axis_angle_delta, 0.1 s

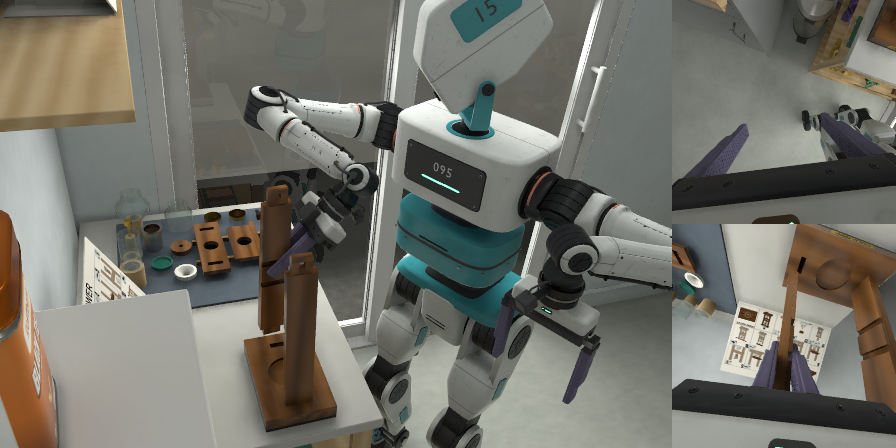R 480 -157 262, 65 -30 -70, 34 94 -9, 20. L 329 369 267, 0 0 -100, 0 -100 0, 128. Base. Camera 1129 646 1042, -60 -58 -54, -72 69 5

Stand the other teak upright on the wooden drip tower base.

right position: -0.8 0.3 -1.6; rotation: 0.56 -0.18 -0.81 6.2; gripper: 0.0
left position: 0.0 0.0 0.0
base: 0.0 0.0 0.0
